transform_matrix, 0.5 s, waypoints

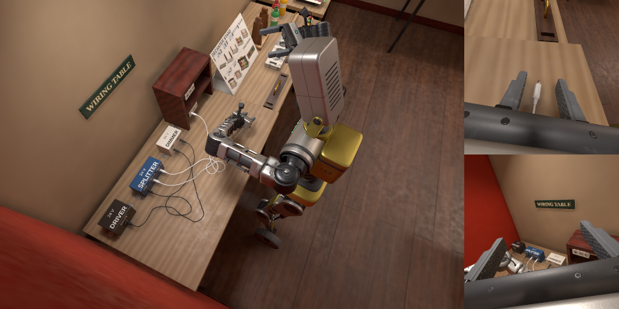R 340 -127 598, 72 69 -7, 70 -72 2, 110. L 396 -173 57, -8 -82 -57, -99 10 0, 44. Base. Camera 27 625 1239, 24 -40 -88, -85 -53 1
right matrix: 0.036 0.695 0.718 0.340 0.064 -0.718 0.693 -0.127 0.997 0.021 -0.070 0.598; gripper: 0.110
left matrix: -0.055 -0.995 -0.085 0.396 -0.565 0.101 -0.819 -0.173 0.823 0.003 -0.568 0.057; gripper: 0.044
base: 0.000 0.000 0.000

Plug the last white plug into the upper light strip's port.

right matrix: 0.035 0.695 0.718 0.340 0.064 -0.718 0.693 -0.126 0.997 0.021 -0.069 0.598
left matrix: -0.060 -0.994 -0.089 0.395 -0.564 0.108 -0.819 -0.177 0.824 0.001 -0.567 0.050; gripper: 0.025
